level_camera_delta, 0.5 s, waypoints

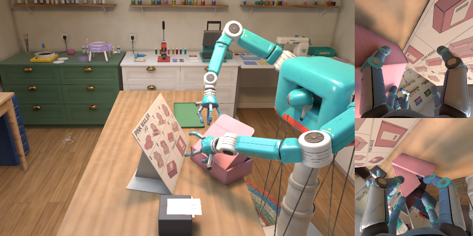R 161 623 1264, -4 77 -64, 100 3 -3, 55, tips 0 -35 123, 34 0 123, 0 34 123, -34 0 123. L 93 663 1086, -52 50 69, -73 15 -66, 118, tips 0 66 123, 66 0 123, 0 -65 123, -66 0 123. Base. Camera 773, 0 43 90, 100 -1 0

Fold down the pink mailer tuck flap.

R502484501495504419501i500500500m500500500r499500500 L501503501499500500502t500500500i500500500m500498500r500500500 B500500500
